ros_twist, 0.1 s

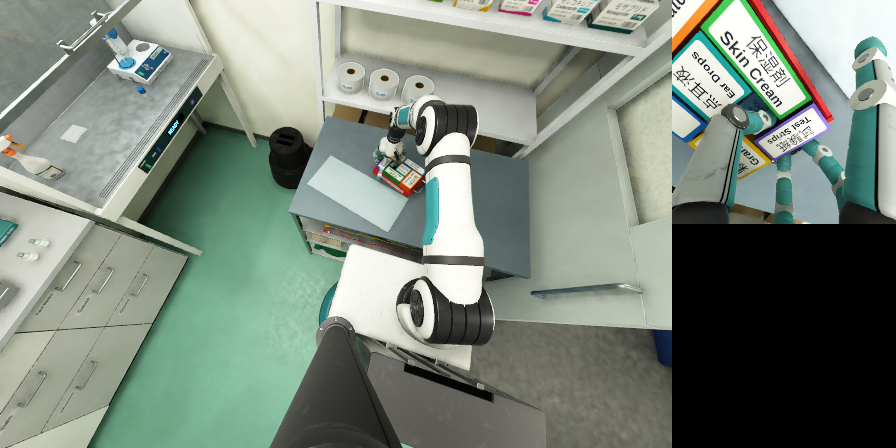R 692 175 54, -2 1 -100, 42 91 0, 39, tips 0 -28 147, 102 -33 138, 16 22 148, -16 22 147, -101 -33 138. Base. Camera -2 205 931, 34 11 -93, 30 -95 0

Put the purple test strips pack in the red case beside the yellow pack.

twist: {linear: {x: -0.005, y: 0.000, z: 0.011}, angular: {x: 0.00, y: 0.00, z: 0.00}}
gripper: {position: 0.041}
thumb: {thumb_x: 0.000, thumb_y: 0.000, thumb_z: 0.000}
index: {index_x: 0.000, index_y: 0.000, index_z: 0.000}
middle: {middle_x: 0.000, middle_y: 0.000, middle_z: 0.000}
ring: {ring_x: 0.000, ring_y: 0.000, ring_z: 0.000}
little: {little_x: 0.000, little_y: 0.000, little_z: 0.000}
cmd_vel: {linear: {x: 0.000, y: 0.000}, angular: {z: 0.00}}
